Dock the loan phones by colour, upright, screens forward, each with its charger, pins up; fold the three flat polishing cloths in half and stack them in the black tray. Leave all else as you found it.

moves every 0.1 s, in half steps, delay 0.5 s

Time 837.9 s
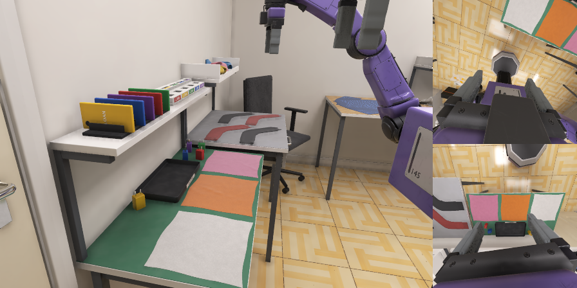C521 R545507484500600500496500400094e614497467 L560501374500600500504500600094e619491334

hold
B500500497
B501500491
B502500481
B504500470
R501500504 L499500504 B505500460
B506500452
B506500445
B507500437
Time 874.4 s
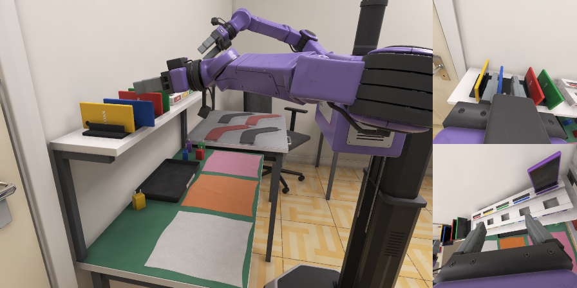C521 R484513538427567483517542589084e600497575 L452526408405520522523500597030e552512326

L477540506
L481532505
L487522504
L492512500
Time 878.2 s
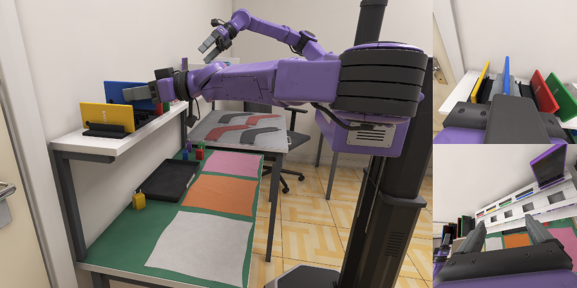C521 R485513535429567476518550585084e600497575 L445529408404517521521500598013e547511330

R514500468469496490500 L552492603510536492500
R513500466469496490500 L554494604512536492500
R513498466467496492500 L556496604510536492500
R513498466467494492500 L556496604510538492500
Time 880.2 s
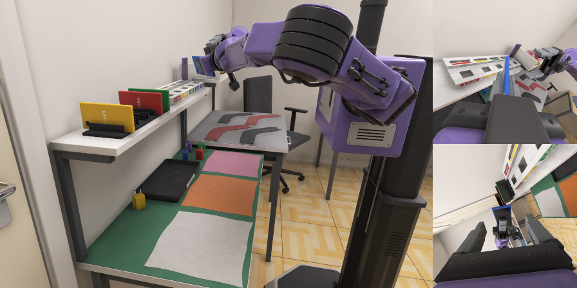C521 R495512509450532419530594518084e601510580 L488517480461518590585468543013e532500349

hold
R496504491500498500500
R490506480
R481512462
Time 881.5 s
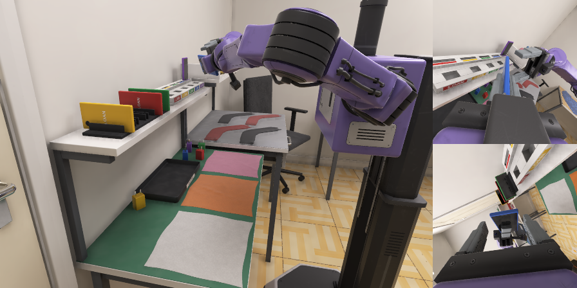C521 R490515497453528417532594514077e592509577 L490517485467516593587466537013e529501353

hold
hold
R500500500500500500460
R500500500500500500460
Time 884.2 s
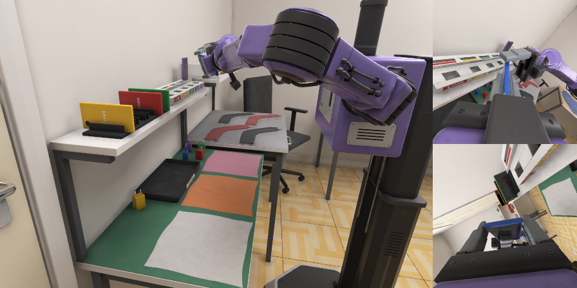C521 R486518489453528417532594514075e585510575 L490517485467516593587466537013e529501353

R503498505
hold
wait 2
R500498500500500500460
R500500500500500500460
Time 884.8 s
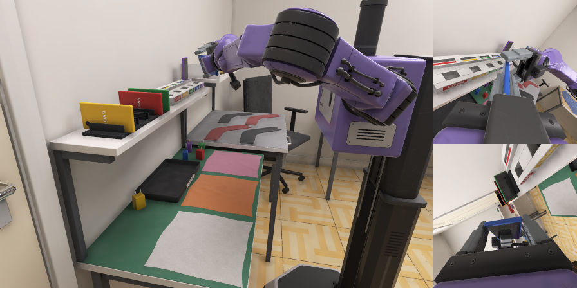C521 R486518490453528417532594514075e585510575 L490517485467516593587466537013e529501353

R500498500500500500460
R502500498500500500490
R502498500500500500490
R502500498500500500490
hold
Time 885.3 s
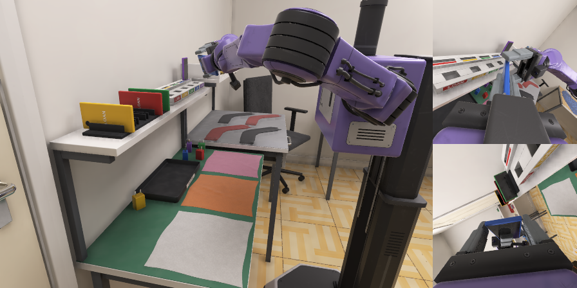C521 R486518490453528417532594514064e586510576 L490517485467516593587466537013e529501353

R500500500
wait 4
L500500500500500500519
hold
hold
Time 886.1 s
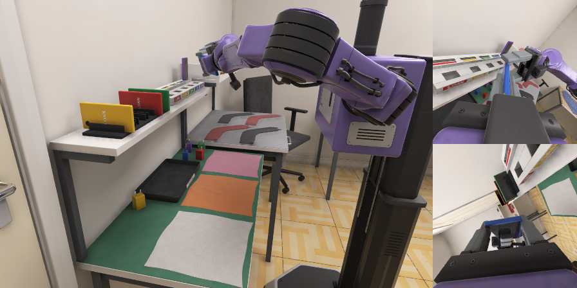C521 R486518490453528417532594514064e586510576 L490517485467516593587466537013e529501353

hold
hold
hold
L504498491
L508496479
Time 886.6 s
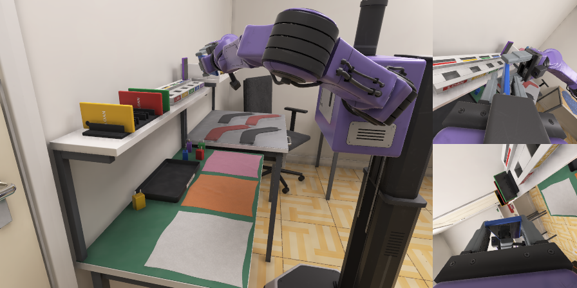C521 R486518490453528417532594514064e586510576 L490517485467516593587466537032e529501353

L516492458
L524488439
L528484426
L528486418
R499498504504500501500 L521490422498496500500
R496498511509502504500 L509498430498490502500
R491496525519504506500 L492512446493480505500e539504465
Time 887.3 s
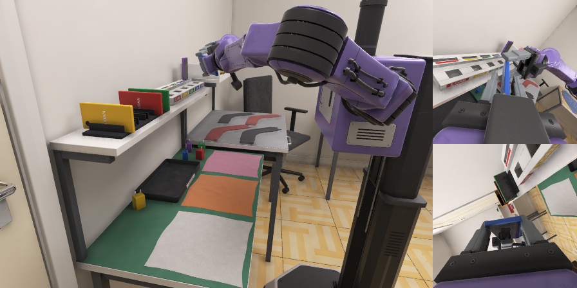C521 R486518490453528417532594514064e586510576 L492516481467516593587466537032e531500350

R487496534527504507500 L476524457490470508500e514520478
R484494544535504511500 L460532466488462510500
R482494552541506512500 L453536471488458510500
R481492556543506512500 L450538472488456510500
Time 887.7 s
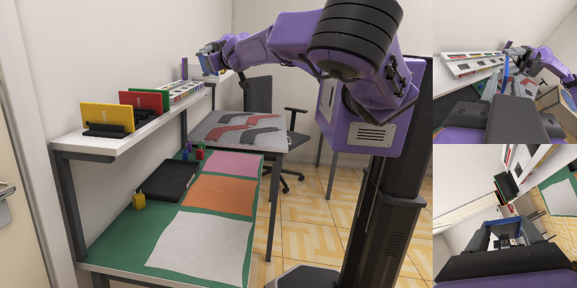C521 R486518490453529417531594515064e586510576 L496514468466516593586466538032e542497340

R481492557544508512500 L450538472488456510500
R481492556544506512500 L452536473488456510500
R479490555544506512500 L453536471488456510500
R479490557543506512500 L453536471486456512500
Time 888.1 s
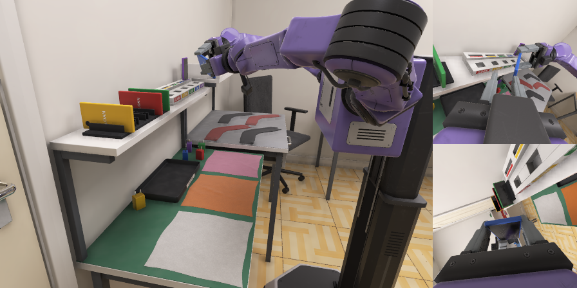C521 R484517496449539423527592529064e587506575 L491518460450519585580472553032e546499335

R479490557543508512500 L453536471486456512500
R481490557543508512500 L453538471486456512500
R481490557544508512500 L453538469488456510500
R481490557544506512500 L455536469488458510500
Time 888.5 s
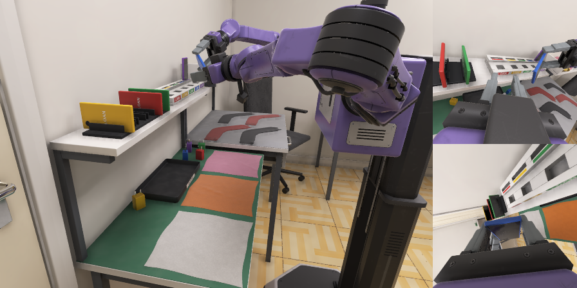C521 R481516505443553437522583551064e588501573 L483524456430521568565481573032e542502337

R481488556544506512500 L458534472488460510500
R481488557544506512500 L468526478490466508500
R481488557544506512500 L477520483493474507500
R481486557544506512500 L486512489495484503500
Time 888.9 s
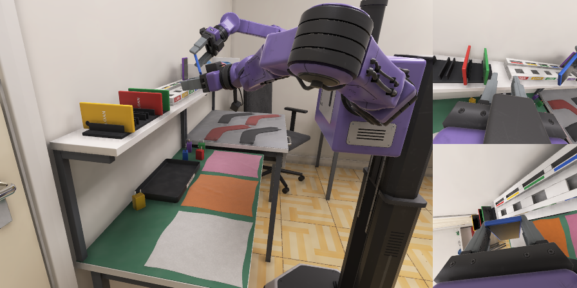C521 R477515515437563454519570569064e588495571 L475530451414521547546491588032e536501343

R481484557543508512500
R483484556543508512500
R483484556544506512500 L500500498
R481484556544506512500
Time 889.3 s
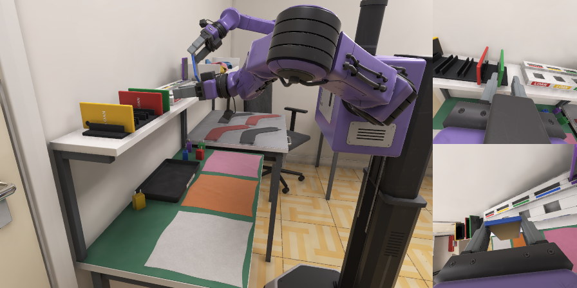C521 R474513524431567474517551584064e589491569 L468535446405518526526498596032e530500352

R479486555543506512500
R476488550537506511500
R470494543531504510500
R461504533521504506500
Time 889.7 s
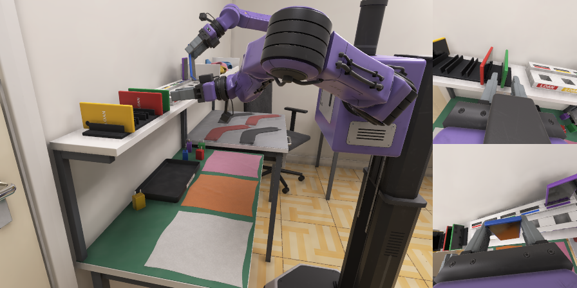C521 R471511534426567493518529594064e590487567 L467537445404518521521500598032e528500355

R453512524513502505500
R452516517
R455518512
R468518508
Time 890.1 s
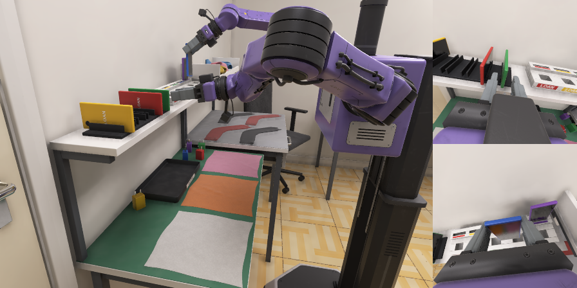C521 R467509543421561511520508598064e590484565 L467537445404518521521500598032e528500354

R481518505500500500500
R492514500
hold
R500504500
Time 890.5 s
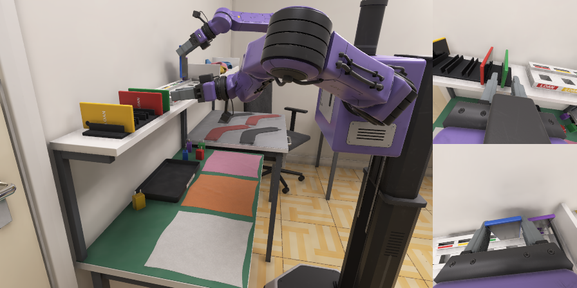C521 R459511548420558517521501598064e585483562 L467537445404518521521500598032e528500354

hold
hold
hold
hold
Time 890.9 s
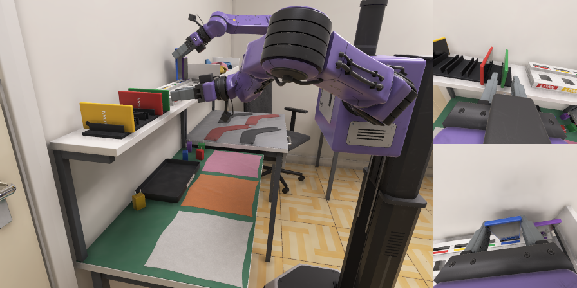C521 R456514548420558517521500598064e581484561 L467537445404518521521500598032e528500354

R502500498
R502502498
R502504498
R502506500
R502510500
R500512500
R500514500
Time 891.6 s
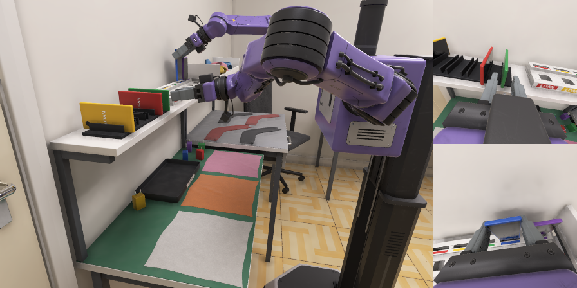C521 R456514548420558517521500598064e581485561 L467537445404518521521500598032e528500354

R500518498
R502520498
R502522498
R500522500
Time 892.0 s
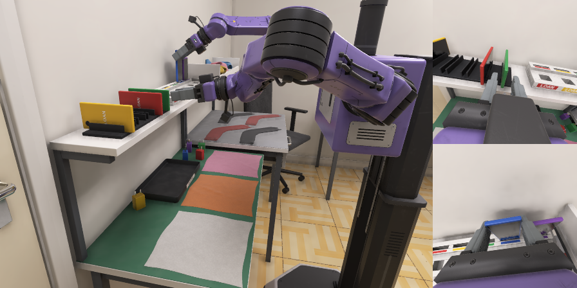C521 R456515548420558517521501598064e581485561 L467537445404518521521500598032e528500354

R500522500
R500520500
R500516500
R502512498
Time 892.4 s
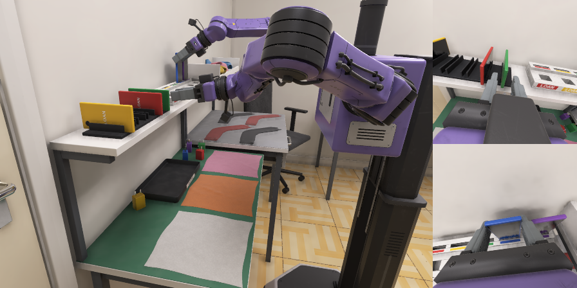C521 R456518548420558517521501598064e581486562 L467537445404518521521500598032e528500354

hold
hold
hold
R500500500500500500510
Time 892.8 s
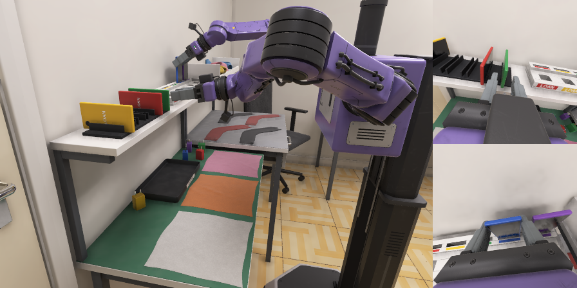C521 R456522548420558517521500598064e580487562 L467537445404518521521500598032e528500354

R500500500500500500507
hold
hold
hold
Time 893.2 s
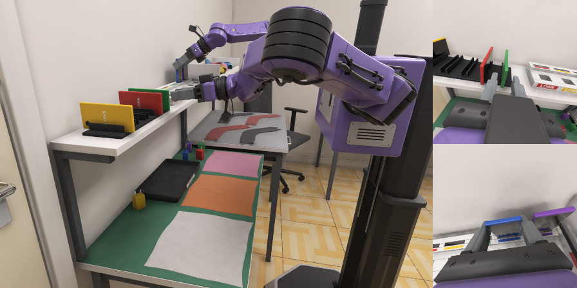C521 R456524548420558517521500598064e580487563 L467537445404518521521500598032e528500354

hold
R504496501 L494500501500500500497
R506494499 L485502503
R513488498 L473506505
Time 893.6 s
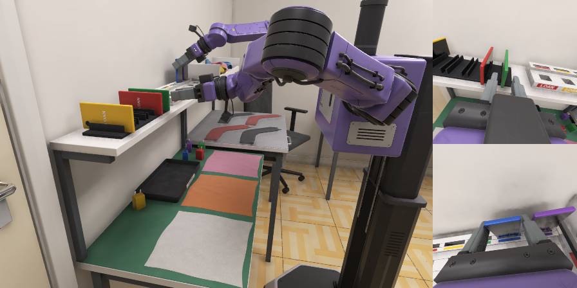C521 R456524548420558517521500598071e580487563 L467536445404518521521500598032e528500354

R517484495 L462508509
R523478494 L449510511500498502500
R526474493 L443510512
R527474495 L441512513
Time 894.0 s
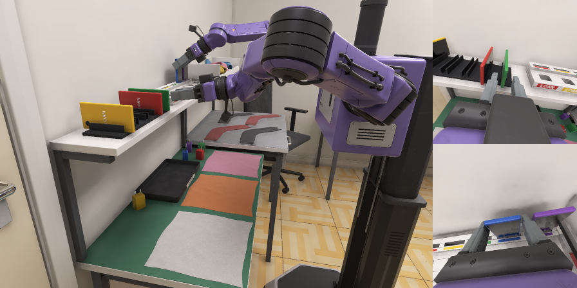C521 R456524548420558517521500598071e580487563 L467536445404518521521500598031e528500355

R527474495 L439510513500500500497
R527476495 L443512512
R525478495e522488500 L447510510
R519482495 L460508509
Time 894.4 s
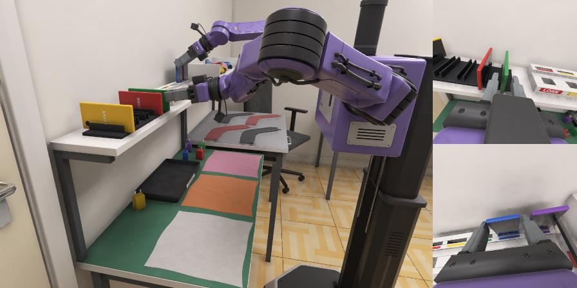C521 R459521548420558517521501598071e583486563 L461538447404517521521500598029e527501357

R513488496 L470504507
R507492497
hold
L498500500
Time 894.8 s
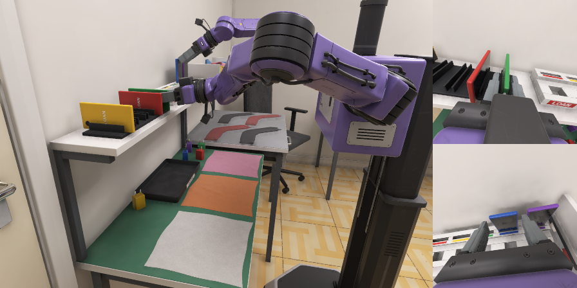C521 R463517547420558517521500598071e587485564 L451540449404517520520500598026e524502361

hold
hold
L500500500500500500474
hold
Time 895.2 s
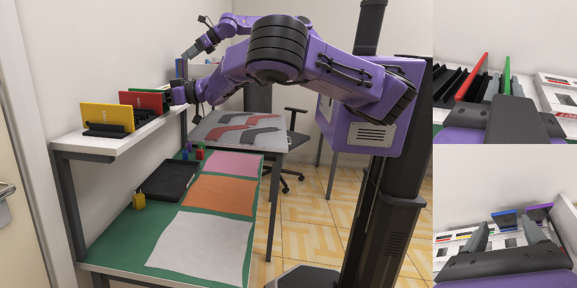C521 R466515546420558517521501598071e589484564 L445541450404517520521500598026e523502364

hold
hold
hold
hold
R505498497 L500498500
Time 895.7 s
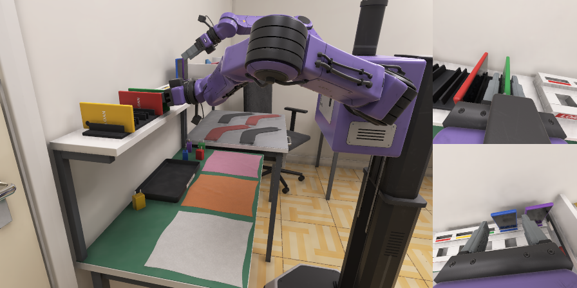C521 R466514546420558517521501598071e589484564 L445541450404517520521500598018e523502364

R509498494500500500505 L500494500
R519496487 L500488500
R524494482500500500504 L500482500
R531492477 L502478500
R533490476500500500504 L502476498
R535490476 L502476498
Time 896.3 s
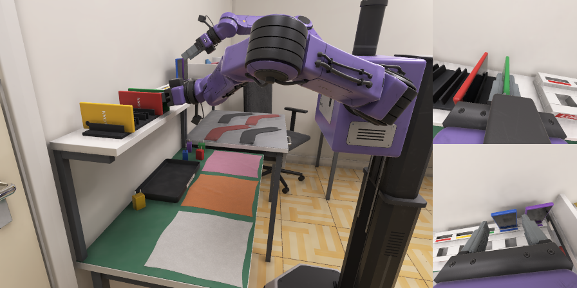C521 R466514546420558517521500598073e589484564 L445541450404518520521500598013e523502364

R531492477 L500478500
R526494482 L500482500
R519496487 L500486500
hold
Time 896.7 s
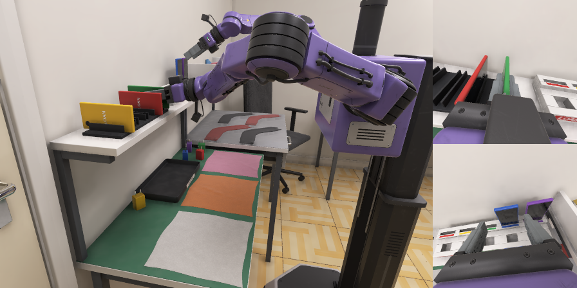C521 R470513543420558517521500598084e592483565 L445538450404517520521500598013e523501364

hold
hold
R500500498
hold
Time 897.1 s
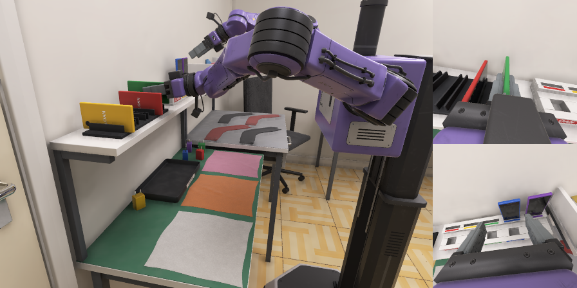C521 R475512540420558517521500598084e595482565 L445535450404517520521500598013e524500363

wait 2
R503500496496500499500 L504494499
R505500493490500498500 L511486498
R509502485481498494500 L519474495
R514502480471496492500 L527464495
R517504475465494489500 L534454494
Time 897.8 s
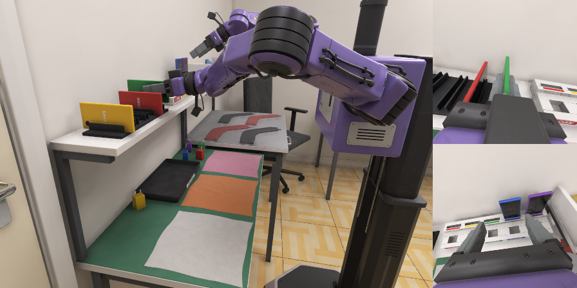C521 R476512539420558517521500598084e596482565 L445534450404517520521500598013e524499363

R518504471461494489500 L536448494
R520504469459494488500 L539450499500504500500
R520502467457494488500 L540456505502508498500
R520502467457494490500 L540466516505516497500
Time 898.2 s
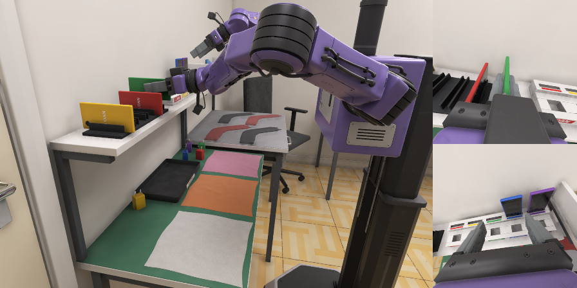C521 R477512537421560512520507598084e596483566 L447532450404517520521500598013e525498362

R518502467457494490500 L542476528507522495500
R518502469457494488500 L542486538509530494500
R518500469457494488500 L542492545509534494500
R520502469457494488500 L544494547510536492500
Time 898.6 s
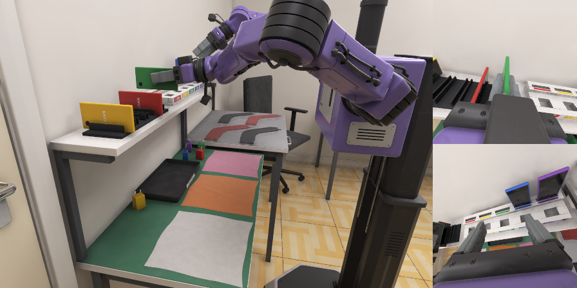C521 R480513533425566496518527595084e597486569 L453524449404517522522500598013e528495359

R520500467457494488500 L544494549510536492500
R520500467457494488500 L546494549510536492500
R520498467457494488500 L546494549512536492500
R520498469457494488500 L546494547512536492500
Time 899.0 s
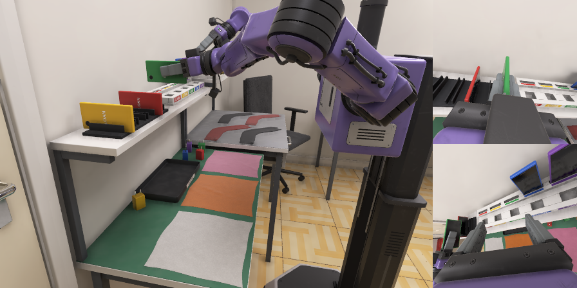C521 R483513527430568477518548586084e597491572 L460520454408519534534495594013e531493356

R520498469457494488500 L546496547512536490500
R520498469457494490500 L548496546510536492500
R520498469457494490500 L548494546510536492500
R520498469457494490500 L548494546510536492500
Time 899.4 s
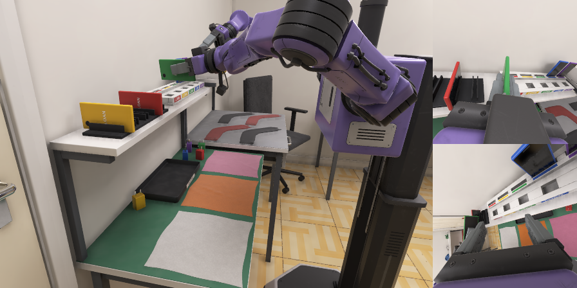C521 R486513522436564459519566573084e598496574 L467519462418521553552488585013e533494353

R520496471457494488500 L546494545512536492500
R520496471457494488500 L546494545512536492500
R520494471457494488500 L546494545512536492500
R520496471459494490500 L545494543510534492500
